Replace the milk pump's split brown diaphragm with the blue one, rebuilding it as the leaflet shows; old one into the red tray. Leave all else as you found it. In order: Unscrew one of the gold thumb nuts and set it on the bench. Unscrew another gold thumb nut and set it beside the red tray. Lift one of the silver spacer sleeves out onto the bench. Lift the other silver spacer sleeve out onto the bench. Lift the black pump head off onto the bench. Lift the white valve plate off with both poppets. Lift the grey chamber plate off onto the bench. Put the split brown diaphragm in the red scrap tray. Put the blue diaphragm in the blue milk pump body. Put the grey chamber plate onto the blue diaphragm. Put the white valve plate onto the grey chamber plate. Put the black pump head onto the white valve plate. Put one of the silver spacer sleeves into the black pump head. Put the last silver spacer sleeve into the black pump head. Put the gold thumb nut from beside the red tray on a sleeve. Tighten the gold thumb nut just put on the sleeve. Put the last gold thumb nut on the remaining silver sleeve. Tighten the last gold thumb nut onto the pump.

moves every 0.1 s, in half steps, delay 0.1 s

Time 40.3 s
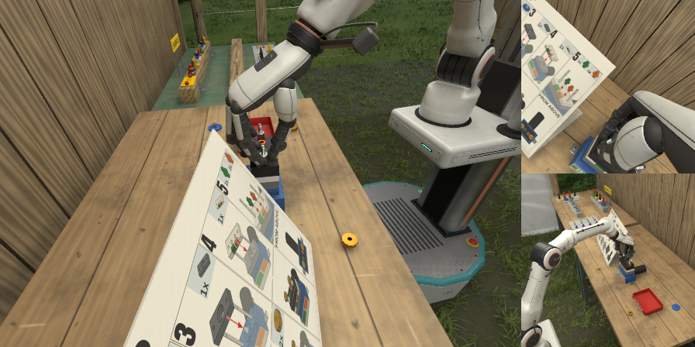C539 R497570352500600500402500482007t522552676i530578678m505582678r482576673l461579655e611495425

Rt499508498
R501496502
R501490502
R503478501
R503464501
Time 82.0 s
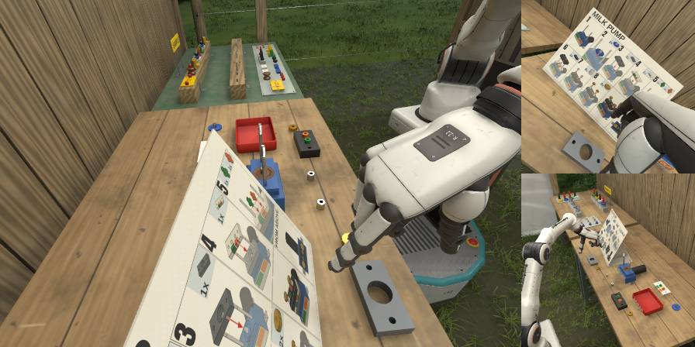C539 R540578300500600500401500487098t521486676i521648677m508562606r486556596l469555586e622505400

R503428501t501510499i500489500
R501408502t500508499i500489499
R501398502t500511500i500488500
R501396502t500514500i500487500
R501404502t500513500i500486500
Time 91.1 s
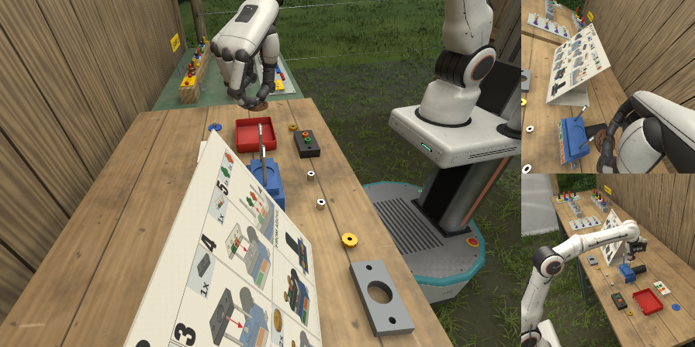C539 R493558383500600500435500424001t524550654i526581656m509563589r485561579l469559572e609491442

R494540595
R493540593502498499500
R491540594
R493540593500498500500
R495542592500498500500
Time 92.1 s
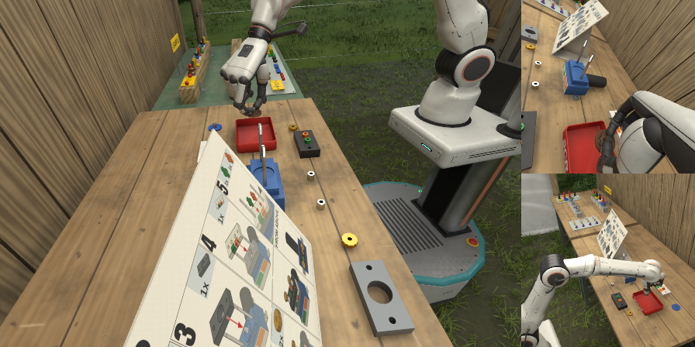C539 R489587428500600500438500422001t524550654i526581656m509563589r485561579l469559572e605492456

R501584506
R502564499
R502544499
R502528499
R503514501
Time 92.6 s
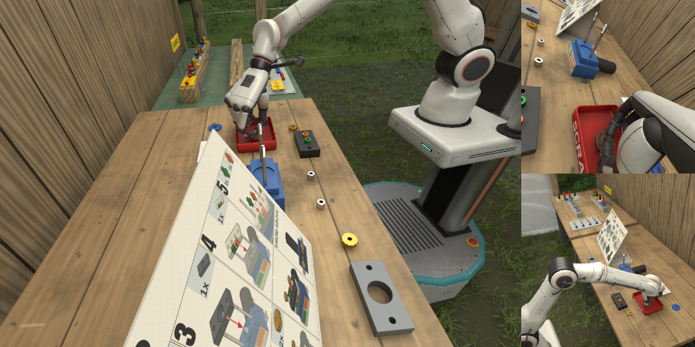C539 R489606430501600500438501422001t524550654i526581656m509563589r485561579l469559572e598497457

R503506501
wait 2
R503498501t500503499i500497499
R503496501t500501500i500499500
R502492499t500499500i500501500
R502490499t500498500i500502500
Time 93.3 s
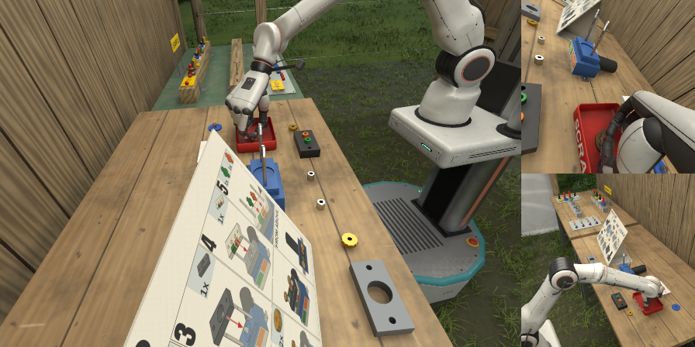C539 R489607430500600500438500422001t524550654i526581657m509563589r485561579l469559572e598497457

Rt500498499i500502499
R501496502t500497500i500502500
Rt500497500i499505500m500499505r500498503l501498503
Rm500498510r500499505l500498504
Rm500498510r501496506l501497508
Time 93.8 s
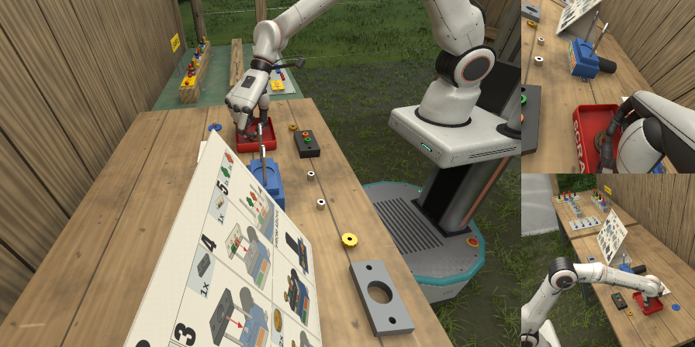C539 R489606430500600500438500422007t524546654i525585657m509563590r485561580l469559572e598497457

R502492499m500500509r500498508l500499505
R502474499m500500503r500500506l501499503
R495454504m500500503r500501505l501500502
R473446519500502500500m500500503r500500503l501500502
R448452532500504500500r500500503l501500502
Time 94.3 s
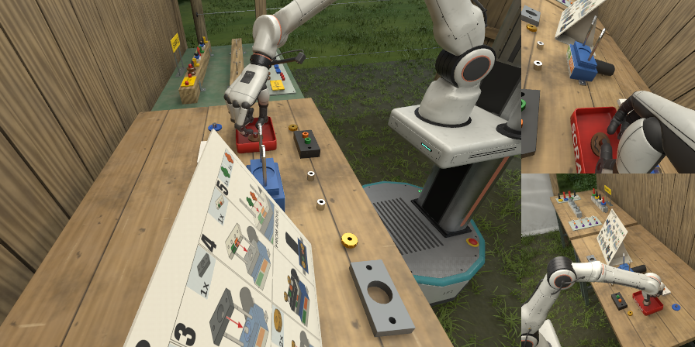C539 R488601430500600500438500422009t524545654i525588657m509561602r486558590l469556580e600496457

R428476545499506498500m500501502r500499502l500500502
R414494554500506500500l500500503
R409504556498508501500
R413502554498508501500
R422508550501506502500
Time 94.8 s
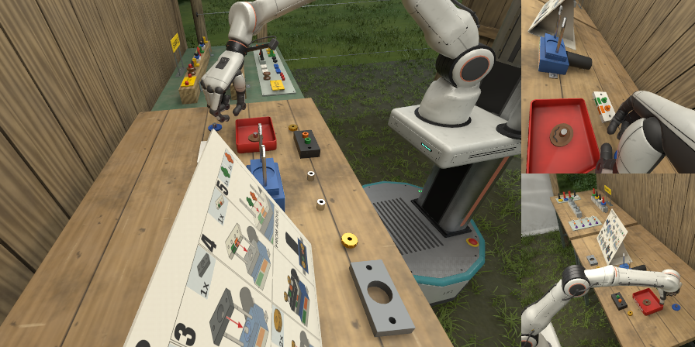C539 R468595442501600500434501425009t524545654i525588657m509562605r486557594l469556584e586508462

R433514541502506504500
R455524527l501499500
R481532511499502503500
R496524502499502503500
R500508500
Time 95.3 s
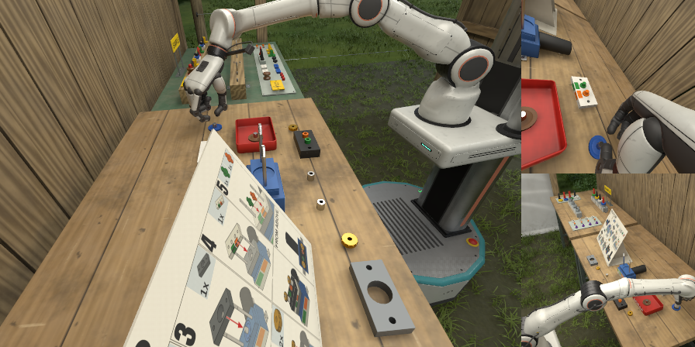C539 R453600451502600500431501428009t524545654i525588657m509562605r486557594l470555584e574527466

hold
hold
hold
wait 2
R502496499
hold
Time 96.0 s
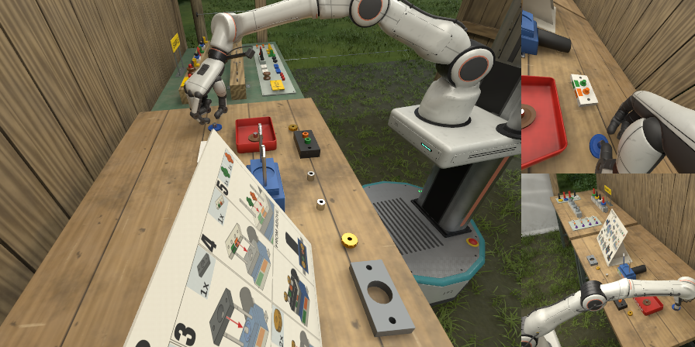C539 R453602451500600500430500428009t524545654i525588657m509562605r486557594l470555584e574526466

hold
R502498499
hold
R502504499
R503516501
R503526503
R504528505
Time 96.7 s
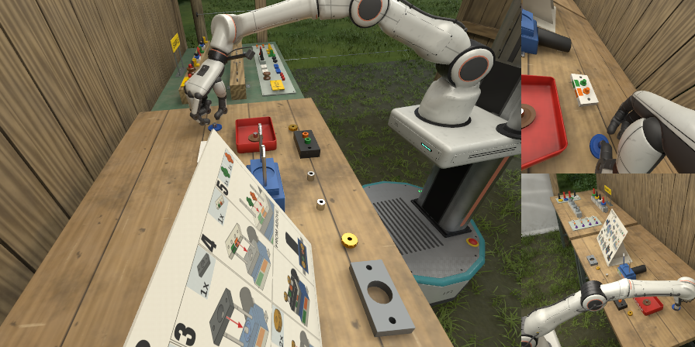C539 R453603451500600500430500428009t524545654i525588657m509562605r486557594l470555584e574527466

R503520503
R503510501
hold
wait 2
R503502501
R503504501
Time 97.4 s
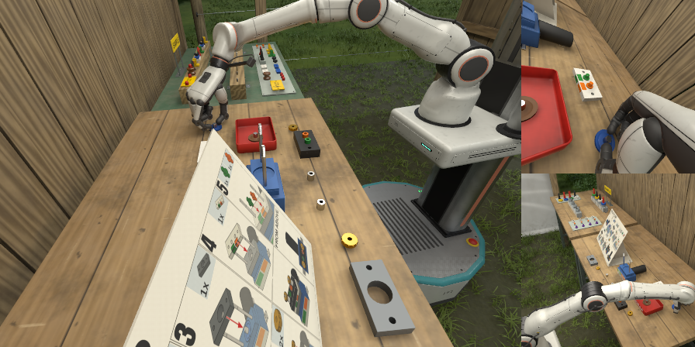C539 R453608452500600500430500428009t524545654i525588656m509562605r486557594l470555584e574527466

R502498499
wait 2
R503498501
hold
Ri500499501
Rt500501500
Rt500505500i500495500
R502498499i500494500
Ri501495500
Rt500498500i501495500
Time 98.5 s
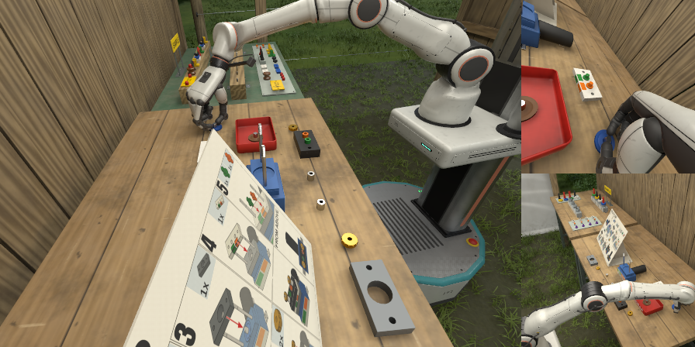C539 R453608452500600500430500428003t524548654i525584657m509562605r486557594l470555584e574527466

Rt500497500i501495500
Rt500500499i500499499
R503498501t501504498i500499498m500500498r500500498l500501499
Rt501507498i500498498m500500495r500500496l501500496
Ri501496498r500500496l501501496
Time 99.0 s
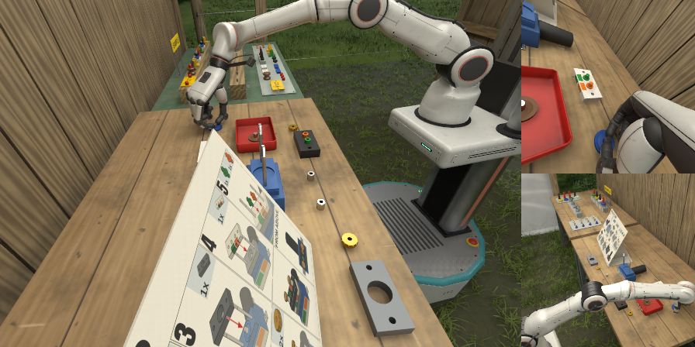C539 R453608452500600500430500428002t524548654i526581656m509562605r486557593l470555584e574527466

Rt501505499i501495498m500500495r500500496l501501496
Rt500505499m500500496r500500496l501501496
Rm500500496r500501496
R502496499i500494498m500500496r500501496l500501497
R502482499m500500496r500501496l500501497
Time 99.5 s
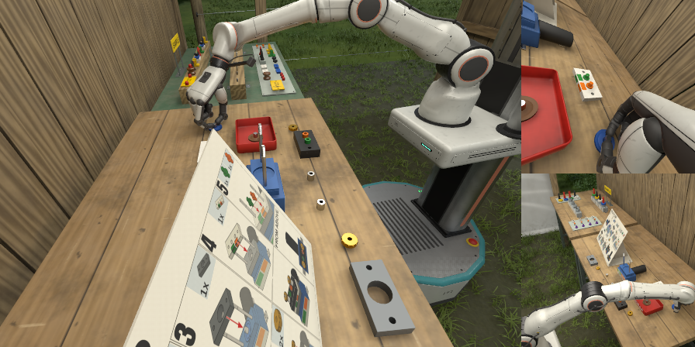C539 R453608452500600500430500428000t524550654i526581656m509562597r486557586l470557578e574527466

R505462496t501505498m500500496r499501496l500501497
R515444474m500501496r499501497l500501497
R528438446
R536440425502498499500m500502498r500502498l500501498
R540446419
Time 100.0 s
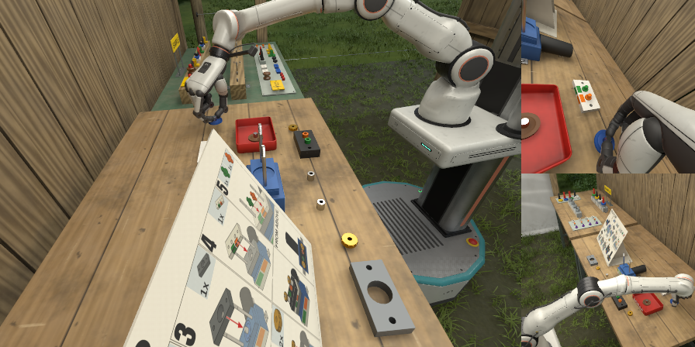C539 R456598446500600499430500428000t525550654i526580657m509563590r486558581l469559573e578520463

R543450415500498500500
R543448415m500500499r499502499
R543448415500498500500
R543448415
R541450416499498498500
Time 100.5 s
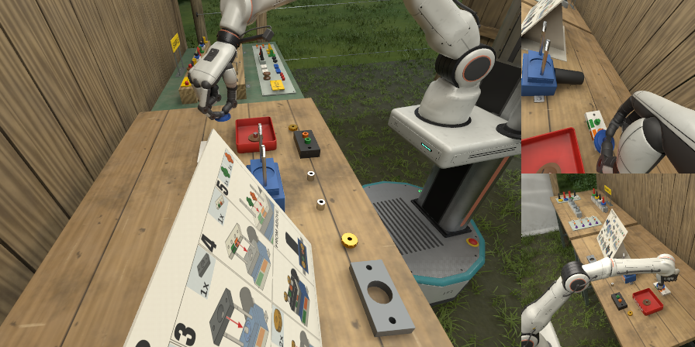C539 R467584423499600500431500427001t525550654i526580657m509564589r485561579l469559572e589505454

R541450416499496498500
R543450415
R544450417
R542448418500498500500
R541448416
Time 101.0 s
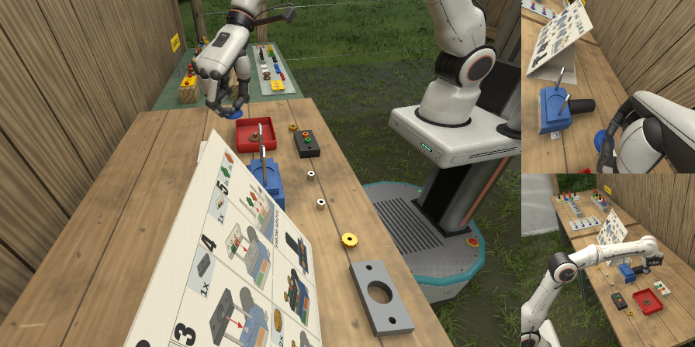C539 R478570399500600501433500426001t525550654i526580657m509564589r485561579l469559572e598497446

R542450418499498498500
R543450415
R543460415498498501500
R542478418
R534512434500498500500
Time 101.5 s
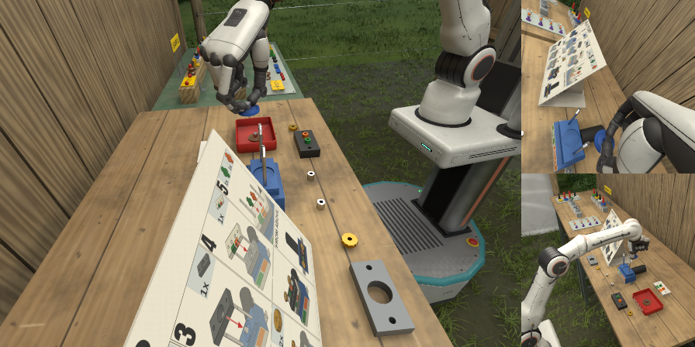C539 R489558375500600500434500425001t525550654i526580657m509564589r485561579l469559572e605494439

R522548457
R512570482
R506576495
R503578503
R502578504
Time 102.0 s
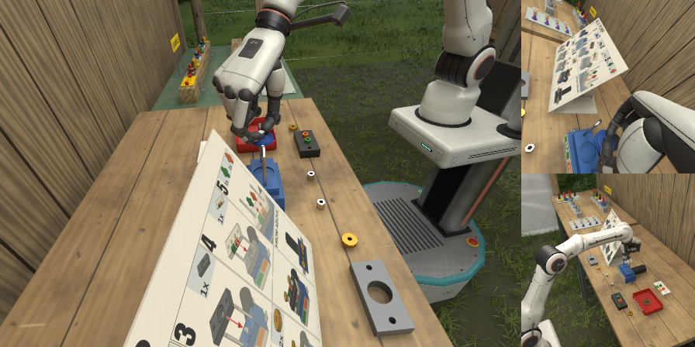C539 R495570364500600501434501425001t525550654i526580657m509564589r485561579l469559572e606494435

R502564504
R502548504
R502526504
hold
hold
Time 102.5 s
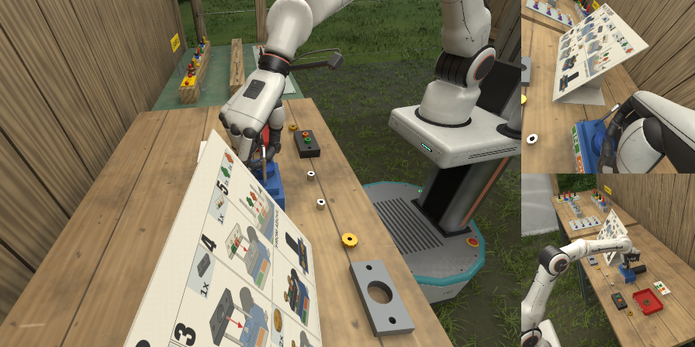C539 R495586364500600501435500424001t525550654i526580657m509564589r485561579l469559572e604496434

hold
hold
hold
R502498504
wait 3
R501502502497500499500
R499508503494500501500
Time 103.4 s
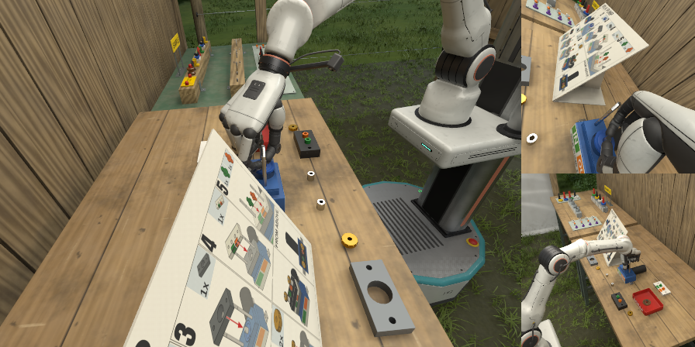C539 R495586364500600500434500424001t525550654i526580657m509564589r485561579l469559572e604496434

R500512504494500501500
R502510504494500501500
R503510501
R503510501
R503508501
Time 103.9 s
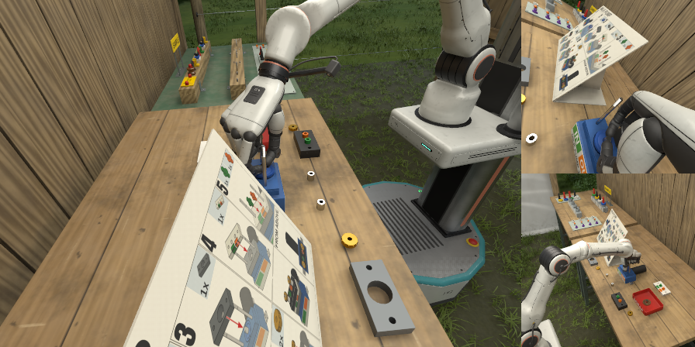C539 R494590364500600496435497424001t525550654i526580657m509564589r485561579l469559572e603496435

R501506502
hold
R502500504
hold
hold
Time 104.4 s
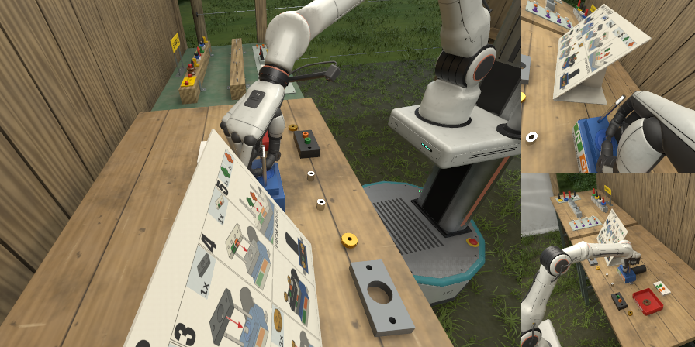C539 R494591364500600496435497424001t525550654i526580657m509564589r485561579l469559572e603497434

Rt500504499i501495498
R501496502t500501499i500498499
R501494502t500499500i500501500
R503492501t500499500
R503490501t500498500i500502500
R501484502t500498500i500502500
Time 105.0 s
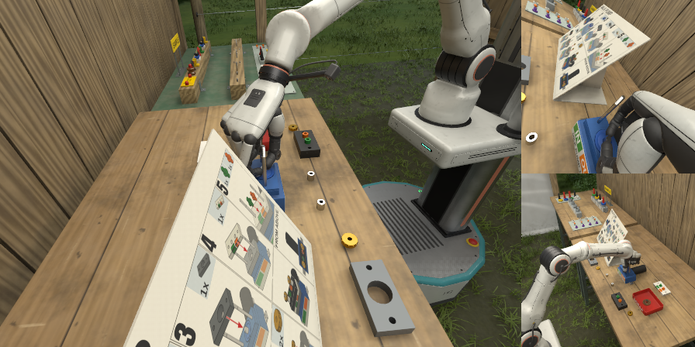C539 R494591364500600496435497424003t524548654i526582657m509564589r485561579l469559572e603496434

R501472502t500494500i499507500m500499503r500499502l500499502
R501456502t500496500i499507499m500499508
R501432502t500498500m500499508r500497508l501497507
R503412501i500501500m500500509r500498505l501498504
R503404501m500500508r501496506l501498508
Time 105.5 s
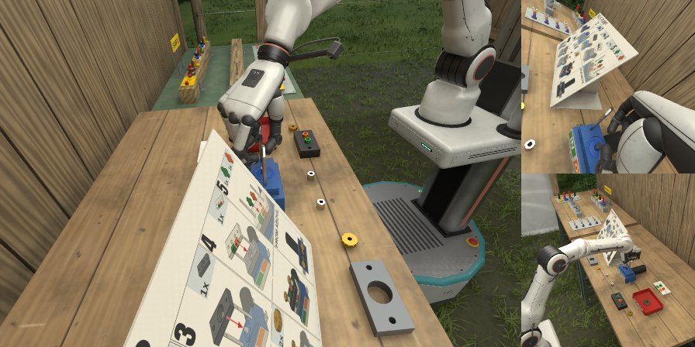C539 R494579364499600496434496425011t524544654i525589656m509563597r486558585l469557577e605495435

R501408502m500498506r501498505
R501430502m499500503r500498504l501499505
R501452502m499500502r500500503
R501476502r500501502l501500502
Rr500501502
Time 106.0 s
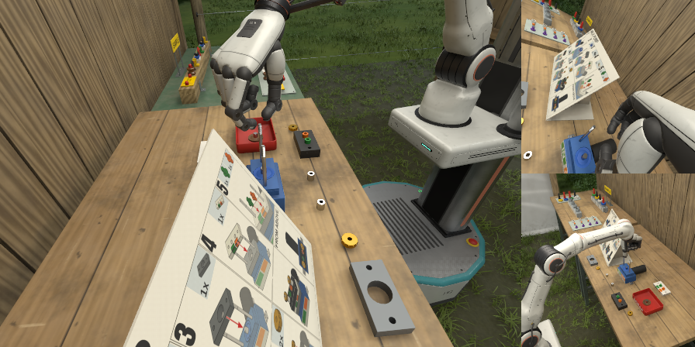C539 R494560364499600496434496425010t524544654i525589657m509562604r486556591l470555584e608493436

Rm500500501
R503498503r499501501
hold
Rt500496506i499506507m500500506r500500502
R501498502t500481518i497524519m499503527r500498519l501498505
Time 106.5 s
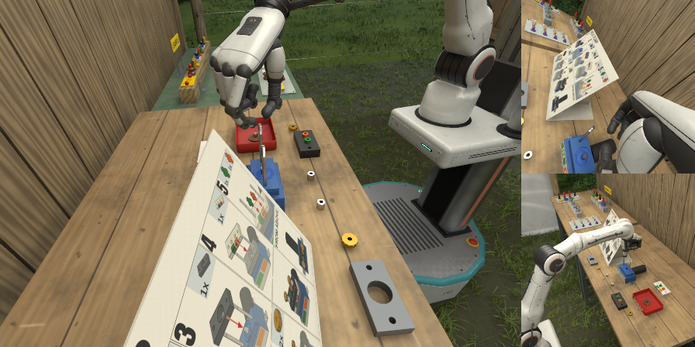C539 R495560364500600496434497425011t524544655i525589657m509561605r486557593l470555585e608493436

Rt501463522i500543520m497531559r498515555l501500535
Rt499454514i504543511m497577562r493563574l496533564
Rt497461502i505528501m498572539r497593553l488582555
Ri505513498m500547510r499564521l489586522
Ri503507498m500522500r502533500l495550496
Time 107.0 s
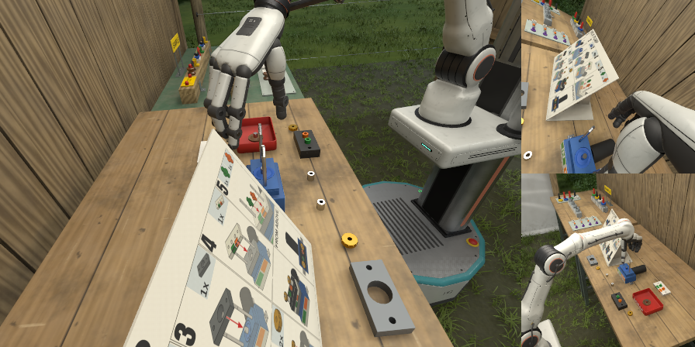C539 R494560364500600496434497425128t522490676i527643678m505634678r481631675l462612656e607493436

Rr501511498l501516494
Rt500499500l500507496
Rr500503499
Rl499506497
hold
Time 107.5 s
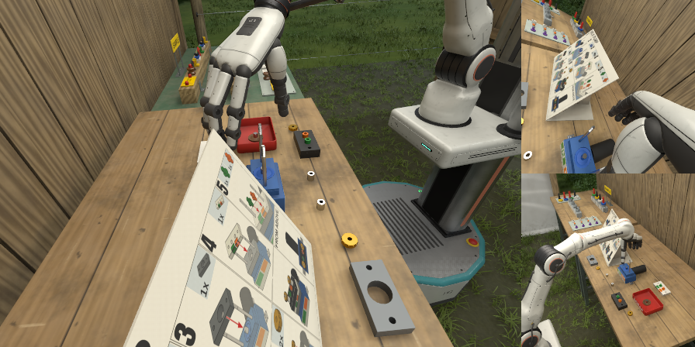C539 R494560364500600496434497425136t521484675i530649677m505649678r483649672l461643648e607493436

hold
hold
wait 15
R501478502t500508501i500493501m500497500r500497500l500498501
R501454502t500514501i500487501m500491500r500491500l500494503
R501424502t500516501i500485501m500487500r500488500l500492504
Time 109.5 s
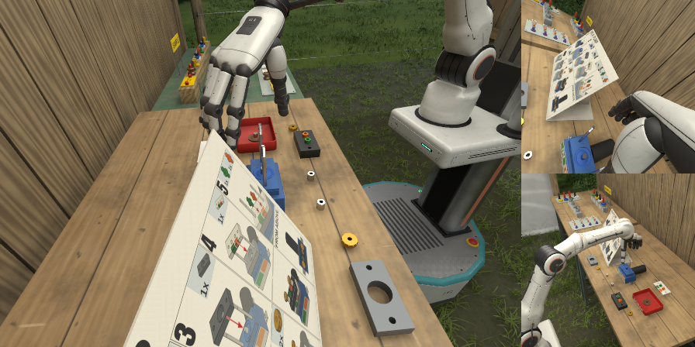C539 R494559364500600496434497425136t522486676i530646677m505649678r483649673l460646646e607493436

R503408503t500514500i500487500m500487500r500488500
R503396501t500514500i500487500m500487500r500488500
R504396498t500514500i500488500m500488500r500488500l500496502
R511400486499504498500t500508500i500487500m500488500r500488500
R524414470501510497500t500506500i500495500m500488500r500488500l501495502
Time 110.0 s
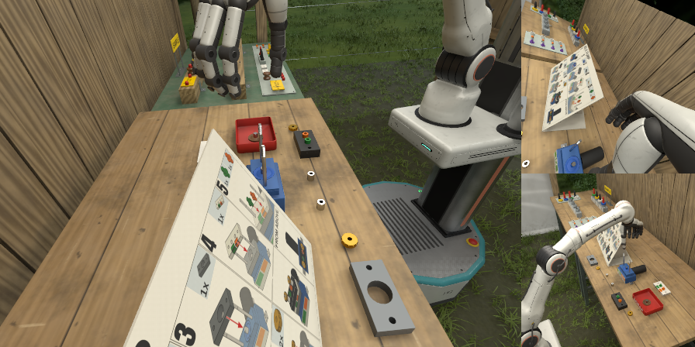C539 R495534364499600496434496425093t522511676i529623678m505628678r483629672l460638651e605495435

R539444450502516499500t500504500i500495500m500489500r500489500l501493503
R548478437502522499500i500497500m500495500r500495500l501493503
R553504433502522499500t500503500m500497500r500497500l500489502
R551516433503522501500l500487501
R551522433503522501500t500506500i500497500m500498500
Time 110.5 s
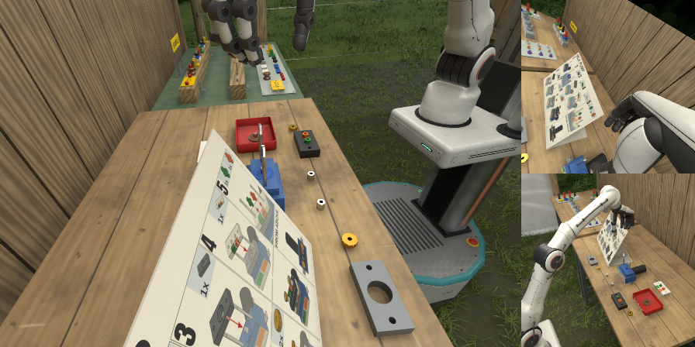C539 R505522350500600497423498437075t522518676i529614678m505614678r483615672l461626655e609494429

R551520433503522501500t499500500i500499500m501500500l500501500
R551520433502522499500t500499500l500499500
R551520433500522500500t500498500
R550522436500522500500l500498500
R550522436502522499500m499500500
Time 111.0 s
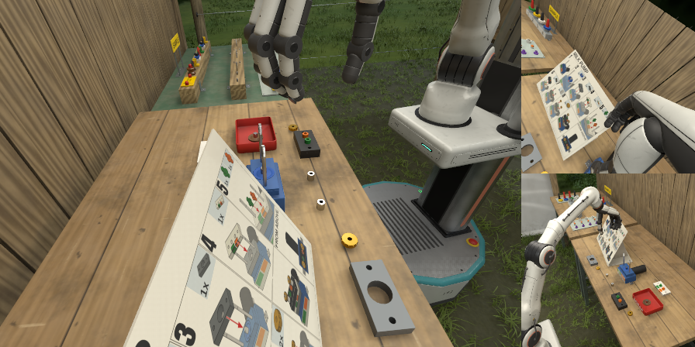C539 R518528330500600498410499455072t521520676i529612678m506614678r483614672l461617655e617494421

R551522433502524499500
R551522433502522499500
R552526435502520499500
R548536437502520499500
R542552446502518499500
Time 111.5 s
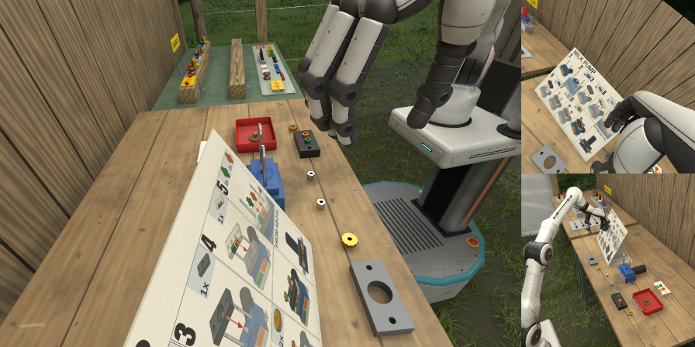C539 R532535312500600499403499476072t521520676i529612678m505614678r483614672l461617655e619501407

R535566456502516499500
R525582472502510499500
R515594485500506500500
R505602498
R503602503
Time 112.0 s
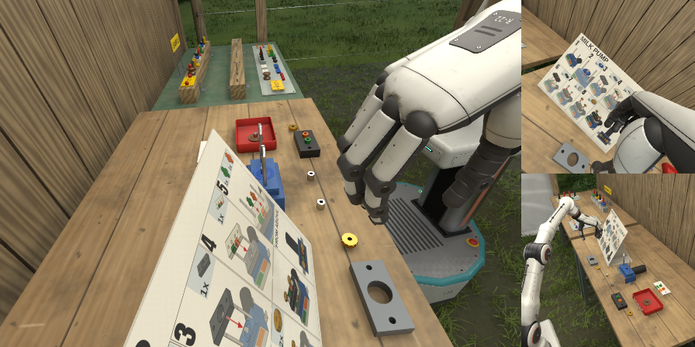C539 R539556300500600501401500489072t521520676i529612678m505614678r483614672l461617655e621506399

R504604505
R502602504
R502598504500500500500
R502590504
R502570504
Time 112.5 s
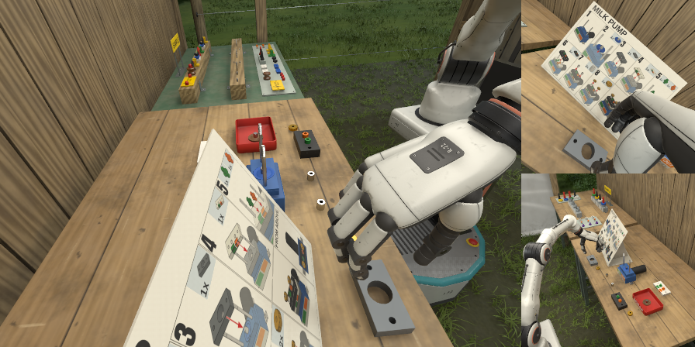C539 R540584300500600501401500489072t521520676i529612678m505614678r483614672l461617655e622506399

R502546504
R502518504
hold
hold
R503512503
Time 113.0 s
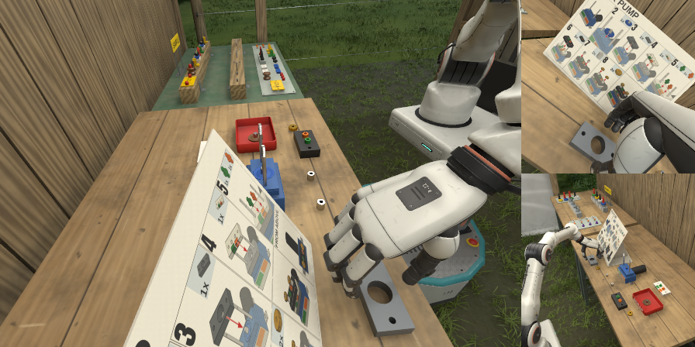C539 R540596300500600501401500489072t521520676i529612678m505614678r483614672l461617655e621508398

R503526503t500503500i500497500m500497500r500497500l500499500
R502530504t500505500i500495500m500495500r500495500l500496500
R501522502
R501510502t500504500i501495500m500495500r500495500l500496500
Rt500504500i501495500m500495500r500495500l500496500
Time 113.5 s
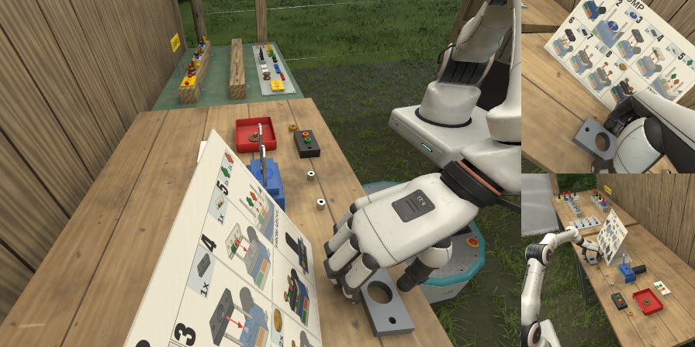C539 R540602301500600501401500489064t521524676i529608678m505609678r483610673l461614655e620509397

Ri500495500m500495500r500495500l500496500
R502498504t500503500i500495500m500495500r499495500l500496500
Rt500504500i499500500m500495500r499495500l500496500
Rt500499500i500501500m500495500r500495500l500496500
Rt500502500i500498500m501500500r500495500l500494500
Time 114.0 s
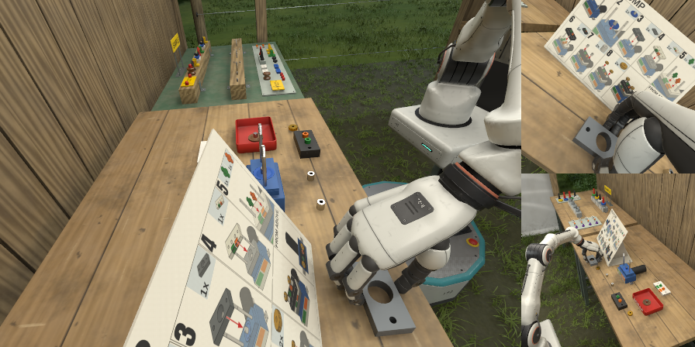C539 R540602301500600501401500489054t522527677i530603678m505602678r482602673l461608655e620509397

Rt500511498i500493499m500499499l500494500
Rt501519497i500490498m500497499
R501498502t501521496i500490498m500496499r500497499
Rt501521496i500489498m500494499l500498500
Ri500488498r501497499
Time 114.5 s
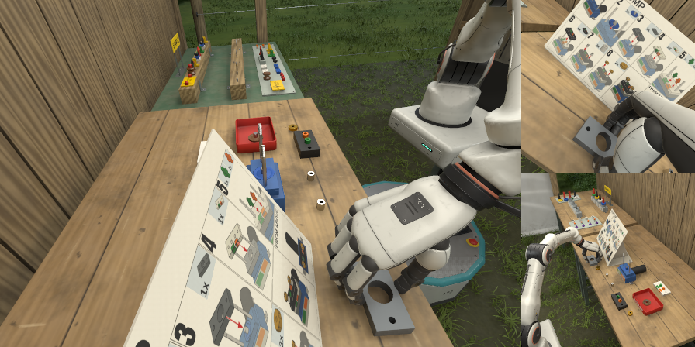C539 R540603301500600501401500489051t522529676i530601678m506601678r482599673l461600655e620509397

Rt500520496
hold
R501496502
R501482502
R503462501
R503436501
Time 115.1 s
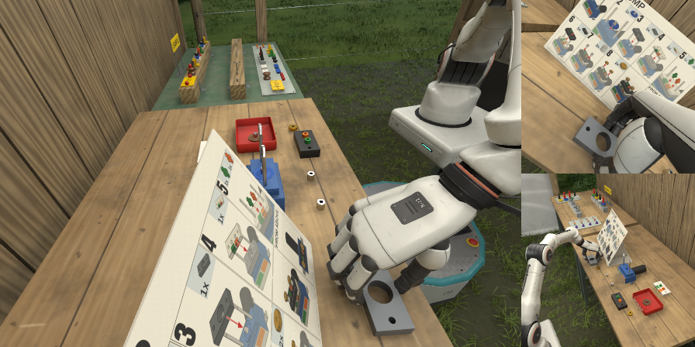C539 R540602301500600501401500489051t522529676i530601678m505600678r482599672l461599655e620509397

R503420501
R501406502
R501398502
R498396505
R494396511
